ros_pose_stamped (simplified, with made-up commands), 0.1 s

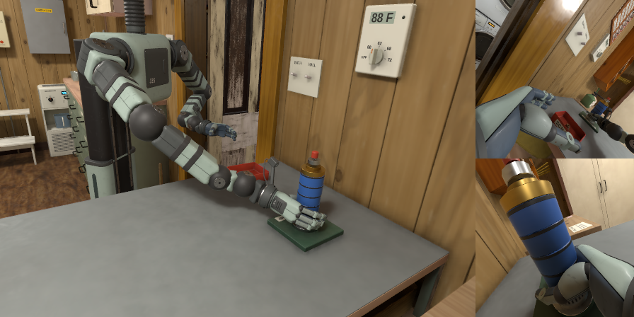R 734 -248 53, 82 49 -31, 52 -86 0, 47, tips 11 8 104, 18 66 105, 3 68 105, -10 65 102. L 337 101 107, 47 -88 -3, -88 -47 -1, 80, tips 13 7 104, 17 -86 105, 3 -86 106, -11 -86 103. Base. Camera 752 -983 470, -29 88 -37, 95 32 4
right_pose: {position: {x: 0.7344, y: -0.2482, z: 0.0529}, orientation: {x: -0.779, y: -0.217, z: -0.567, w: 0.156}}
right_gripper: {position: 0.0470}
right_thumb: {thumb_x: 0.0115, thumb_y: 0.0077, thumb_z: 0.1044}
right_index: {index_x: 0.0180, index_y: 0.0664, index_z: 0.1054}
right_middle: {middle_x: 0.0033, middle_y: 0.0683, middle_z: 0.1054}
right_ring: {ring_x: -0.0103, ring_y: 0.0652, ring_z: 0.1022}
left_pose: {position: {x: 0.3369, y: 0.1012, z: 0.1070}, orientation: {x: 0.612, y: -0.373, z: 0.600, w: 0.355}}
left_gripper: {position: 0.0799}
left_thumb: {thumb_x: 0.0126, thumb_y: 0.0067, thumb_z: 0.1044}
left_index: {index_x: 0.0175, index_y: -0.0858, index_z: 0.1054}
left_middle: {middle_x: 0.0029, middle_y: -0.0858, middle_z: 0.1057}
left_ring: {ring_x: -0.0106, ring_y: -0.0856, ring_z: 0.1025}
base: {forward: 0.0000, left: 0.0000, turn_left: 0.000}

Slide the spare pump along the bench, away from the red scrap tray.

right_pose: {position: {x: 0.7387, y: -0.2481, z: 0.0540}, orientation: {x: -0.780, y: -0.217, z: -0.565, w: 0.157}}
right_gripper: {position: 0.0321}
right_thumb: {thumb_x: 0.0122, thumb_y: 0.0127, thumb_z: 0.1049}
right_index: {index_x: 0.0180, index_y: 0.0641, index_z: 0.1054}
right_middle: {middle_x: 0.0033, middle_y: 0.0681, middle_z: 0.1054}
right_ring: {ring_x: -0.0103, ring_y: 0.0645, ring_z: 0.1022}
left_pose: {position: {x: 0.3373, y: 0.1008, z: 0.1068}, orientation: {x: 0.612, y: -0.373, z: 0.600, w: 0.355}}
left_gripper: {position: 0.0796}
left_thumb: {thumb_x: 0.0127, thumb_y: 0.0067, thumb_z: 0.1046}
left_index: {index_x: 0.0174, index_y: -0.0851, index_z: 0.1054}
left_middle: {middle_x: 0.0030, middle_y: -0.0855, middle_z: 0.1057}
left_ring: {ring_x: -0.0106, ring_y: -0.0851, ring_z: 0.1024}
